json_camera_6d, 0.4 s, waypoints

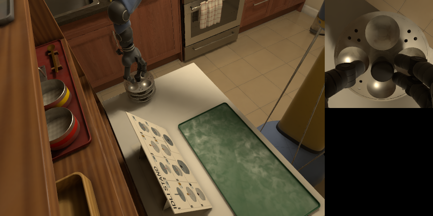R -139 -169 1113, 11 60 79, 56 -70 46, 42, tips 0 -32 176, 15 31 178, -15 32 178. Camera 912, -11 -61 -79
{"arm": {"position": [-0.139, -0.169, 1.113], "rotation": [-0.823, -0.389, 0.413, 0.557, -0.695, 0.455], "gripper": 0.042, "thumb": [0.000, -0.032, 0.176], "index": [0.015, 0.031, 0.178], "middle": [-0.015, 0.032, 0.178]}}

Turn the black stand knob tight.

{"arm": {"position": [-0.135, -0.169, 1.112], "rotation": [-0.971, 0.236, -0.042, -0.212, -0.760, 0.615], "gripper": 0.042, "thumb": [0.000, -0.033, 0.176], "index": [0.015, 0.032, 0.178], "middle": [-0.015, 0.033, 0.178]}}
